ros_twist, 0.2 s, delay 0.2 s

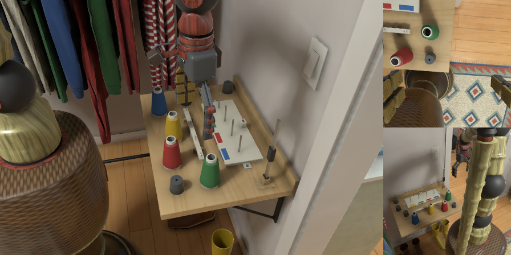R 428 -218 326, 0 -1 -100, -3 -100 1, 125. Base. Camera 221 -722 786, 27 69 -67, 93 -37 0

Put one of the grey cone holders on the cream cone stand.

twist: {linear: {x: -0.033, y: 0.071, z: -0.232}, angular: {x: 0.03, y: -0.01, z: -0.12}}
gripper: {position: 0.068}
cmd_vel: {linear: {x: 0.000, y: 0.000}, angular: {z: 0.00}}
